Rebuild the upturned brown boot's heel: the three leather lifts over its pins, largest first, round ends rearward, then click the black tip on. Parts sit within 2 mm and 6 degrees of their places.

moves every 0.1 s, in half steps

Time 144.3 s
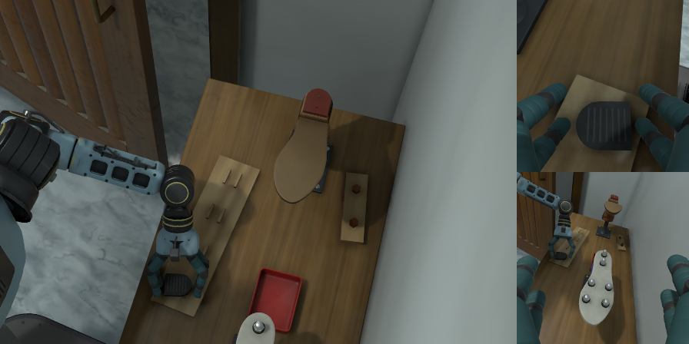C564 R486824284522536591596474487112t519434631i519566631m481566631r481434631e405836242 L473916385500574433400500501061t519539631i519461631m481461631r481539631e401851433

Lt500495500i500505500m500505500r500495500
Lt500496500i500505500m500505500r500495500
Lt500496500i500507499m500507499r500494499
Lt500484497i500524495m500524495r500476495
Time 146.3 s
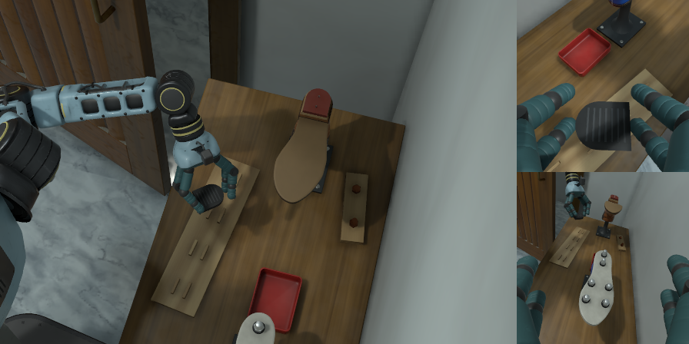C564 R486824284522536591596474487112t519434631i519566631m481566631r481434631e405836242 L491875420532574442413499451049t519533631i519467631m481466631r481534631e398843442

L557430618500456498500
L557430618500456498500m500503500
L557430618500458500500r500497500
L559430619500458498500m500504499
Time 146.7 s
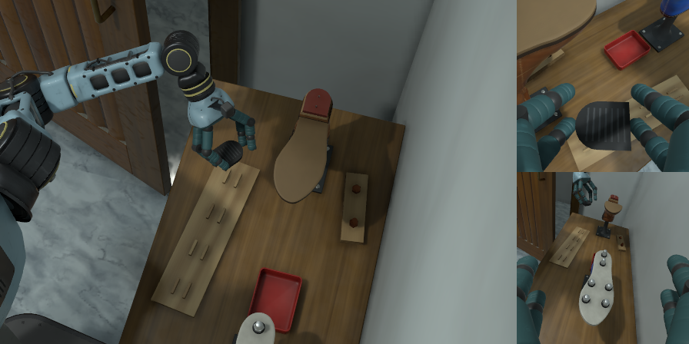C564 R486824284522536591596474487112t519434631i519566631m481566631r481434631e405836242 L500864438545574450426499433049t519533631i519467631m481466631r481534631e404841446

L561432617502456498500
L568434614502456498500r500496500
L579438605502456500500
L590444595500456500500e574454538
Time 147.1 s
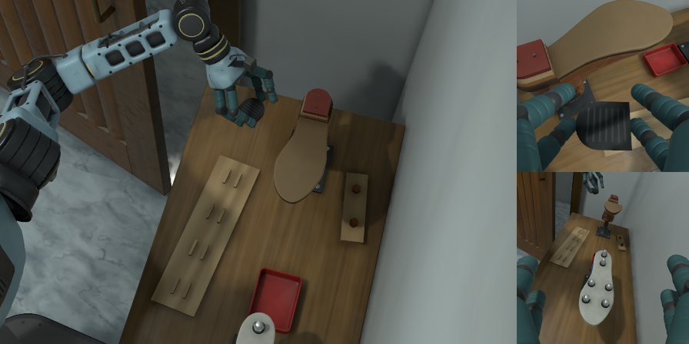C564 R486824284522536591596474487112t519434631i519566631m481566631r481434631e405836242 L511854457555574462443499418049t519533631i519467631m481467631r481534631e413837452

L608458569500456498500
L622474542502456498500
L627494515502458498500
L620512496502462498500
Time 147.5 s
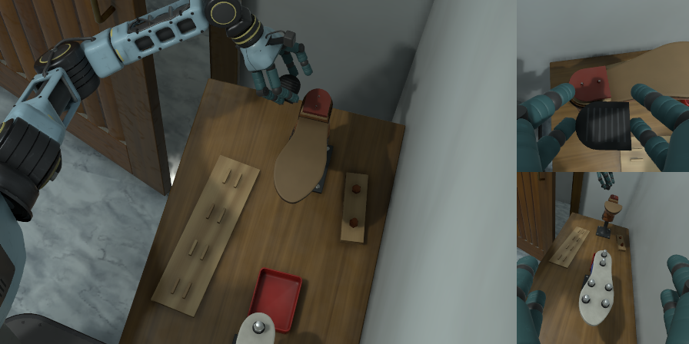C564 R486824284522536591596474487112t519434631i519566631m481566631r481434631e405836242 L529850465561575474463499407049t519533631i519467631m481467631r481534631e426830456

L590526488502470498500r500495499
L558534489
L529528494
Lm500504500
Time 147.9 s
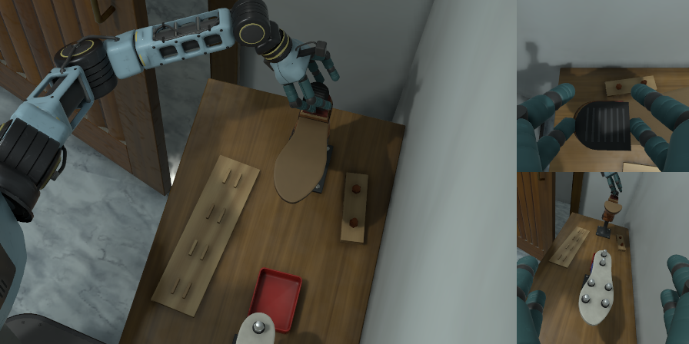C564 R486824284522536591596474487112t519434631i519566631m481566631r481434631e405836242 L542854464564575483475499403049t519533631i519467631m481466631r481533631e433827456

hold
hold
Lm500505500
hold
hold
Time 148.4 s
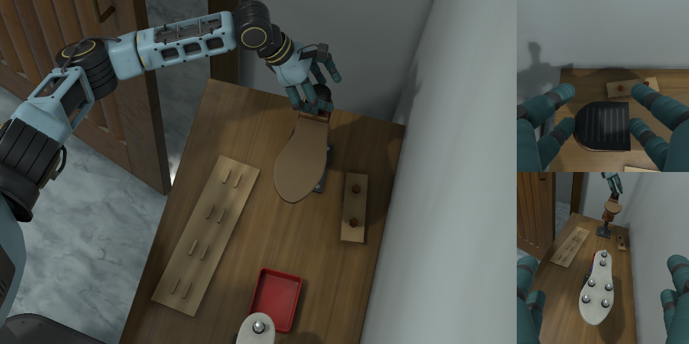C564 R486824284522536591596474487112t519434631i519566631m481566631r481434631e405836242 L542855464565575483475500403049t519533631i519467631m481466631r481533631e433827456

hold
L496496497
hold
Lm500506500
Lm500506499
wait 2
L496500497500496498500
L496504497501492496500
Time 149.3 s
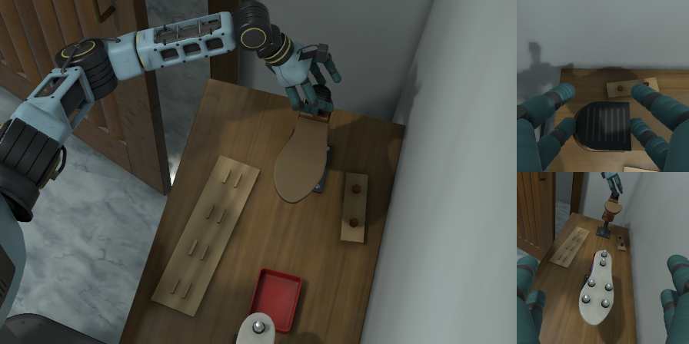C564 R486824284522536591596474487112t519434631i519566631m481566631r481434631e405836242 L542855464565574484476500403049t519533631i519467631m481467631r481533631e433828456

hold
L496504499
L496504499
L496504499
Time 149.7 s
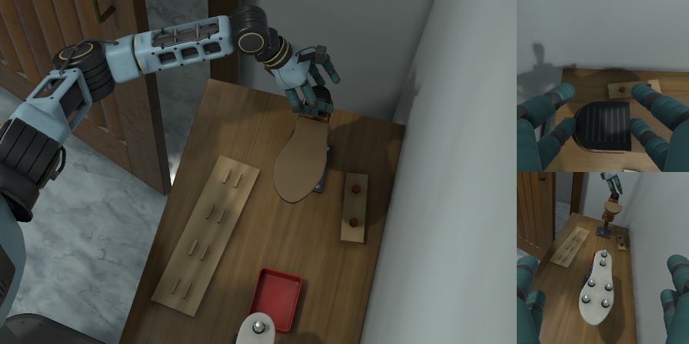C564 R486824284522536591596474487112t519434631i519566631m481566631r481434631e405836242 L542857464566574486479500402049t519533631i519467631m481467631r481533631e432829455

L496506499
L496506499
L496506497
hold
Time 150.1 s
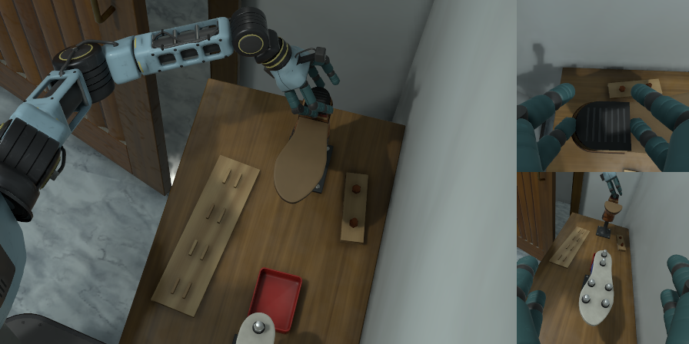C564 R486824284522536591596474487112t519434631i519566631m481566631r481434631e405836242 L542858464566574486479500402049t519533631i519467631m481467631r481533631e432829455

Lr500495500
L498498500
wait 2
Lt500506500i500494500m500499500r500501500
L496496499t500509500i500491500m500494500r500505500
Lm500493500r500507500
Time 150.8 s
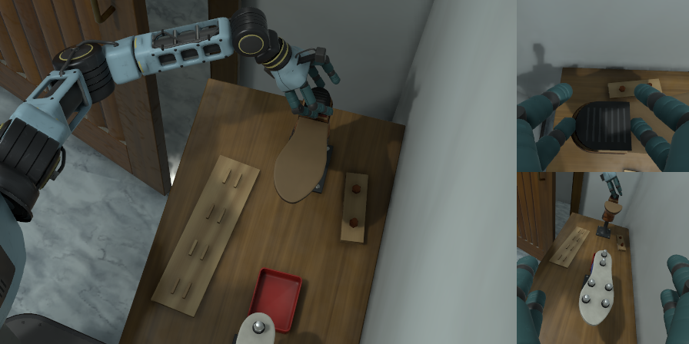C564 R486824284522536591596474487112t519434631i519566631m481566631r481434631e405836242 L542858464566574486479500402058t519537631i519463631m481465631r481535631e432829455

L496494497m500493500r500507500
L498486498m500495500
L498478500e501488506
L500474512i500499500
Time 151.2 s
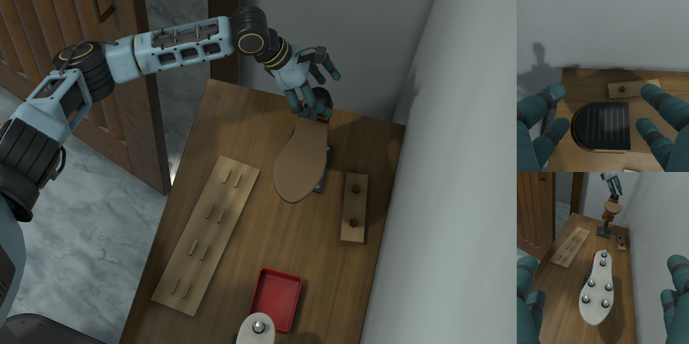C564 R486824284522536591596474487112t519434631i519566631m481566631r481434631e405836242 L542856464566574486479500402066t519541631i519459631m481459631r481541631e432829455

L503476527
L507482541
L510490550
L508498545
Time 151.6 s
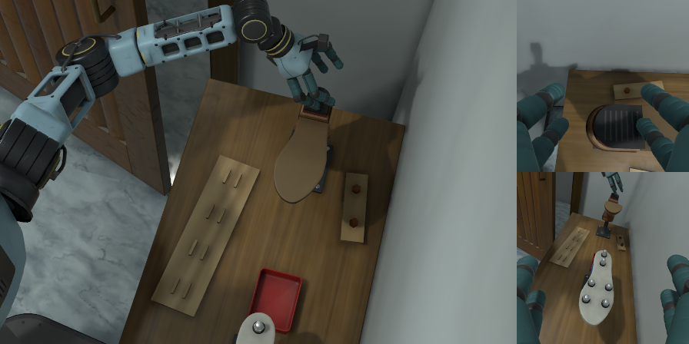C564 R486824284522536591596474487112t519434631i519566631m481566631r481434631e405836242 L543854469566574485479500402067t519542631i519458631m481458631r481542631e434826456

L506504533
L502510518
L499516508
L498520502
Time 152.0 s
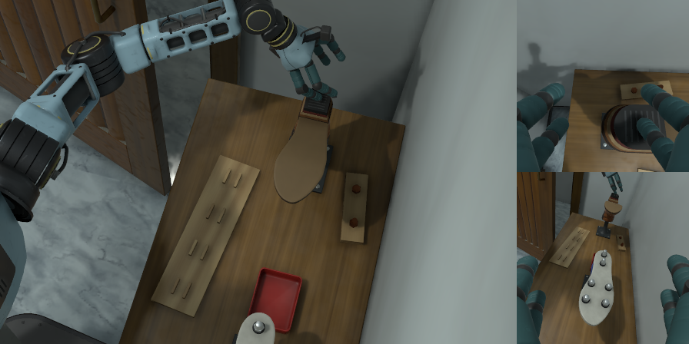C564 R486824284522536591596474487112t519434631i519566631m481566631r481434631e405836242 L545855473566573485479500402067t519542631i519458631m481458631r481542631e436825456

L498528502
L498534502
L498538502
L500538502
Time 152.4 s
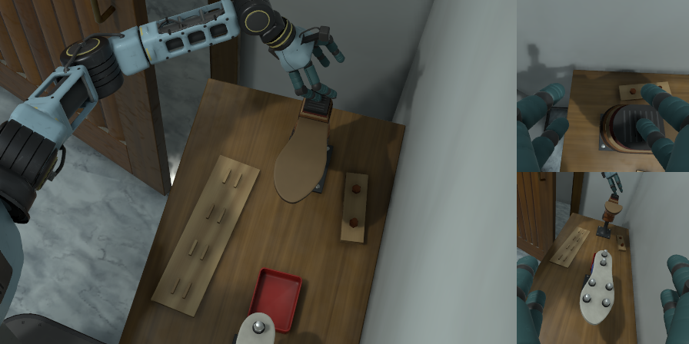C564 R485824283522536591596474487112t519434631i519566631m481566631r481434631e405836242 L544856473567572484479498402067t519542631i519458631m481458631r481541630e437825456

L499536504
hold
Lr500503502
hold
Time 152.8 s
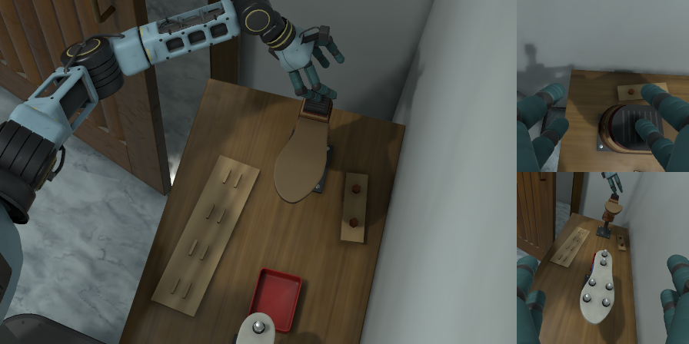C564 R485824283522536591596474487112t519434631i519566631m481566631r481434631e405836242 L544856473567572483479497402067t519542631i519458631m481458631r481540630e437825456

hold
L499512504
L497488504r500504503
L490454497
L478422487r500504502e476488511
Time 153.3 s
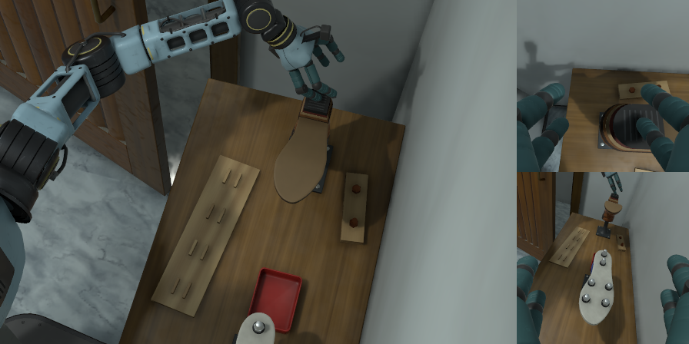C564 R486824284522536591596474487112t519434631i519566631m481566631r481434631e405836242 L544855473566574484479498402067t519542631i519458631m481458631r481543632e437825456

L456400470r500501500
L437402459502500498500r500498499
L435420457
L444440464
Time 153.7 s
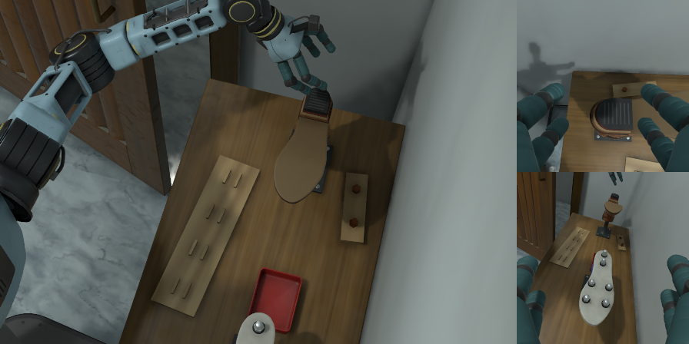C564 R486824284522536591596474487112t519434631i519566631m481566631r481434631e405836242 L537840468567573486479500402067t519542631i519458631m481458631r481543632e431826457

L463464477
Lr500500499
hold
L495496495500500500500
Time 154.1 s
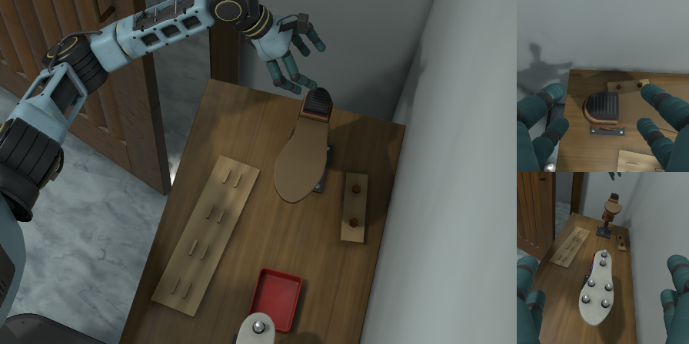C564 R486824284522536591596474487112t519434631i519566631m481566631r481434631e405836242 L533836466567573486479500402067t519542631i519458631m481458631r481542631e428827457

hold
L496498497
hold
hold
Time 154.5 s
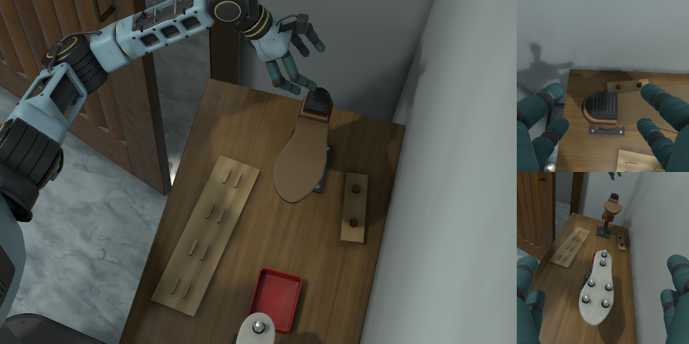C564 R486824284522536591596474487112t519434631i519566631m481566631r481434631e405836242 L533836466567573486479500402067t519542631i519458631m481458631r481542631e428827457

hold
hold
hold
hold
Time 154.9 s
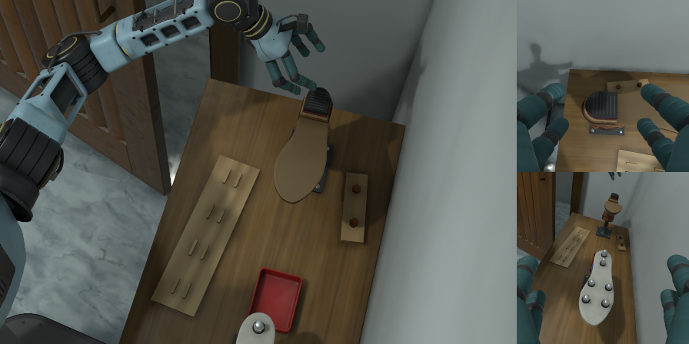C564 R486824284522536591596474487112t519434631i519566631m481566631r481434631e405836242 L533836466567573486479500402067t519542631i519458631m481458631r481542631e428827457

hold
hold
hold
hold
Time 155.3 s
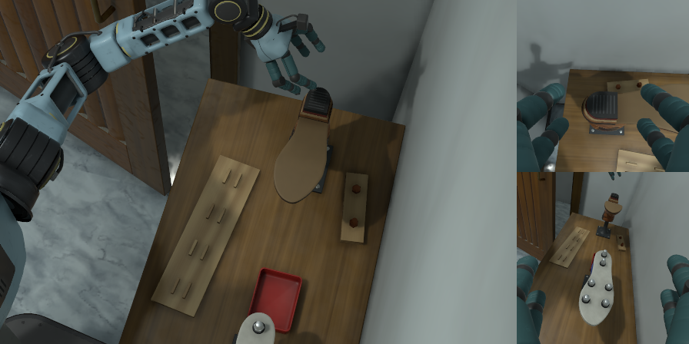C564 R486824284522536591596474487112t519434631i519566631m481566631r481434631e405836242 L533836466567573486479500402067t519542631i519458631m481458631r481542631e428827457

done
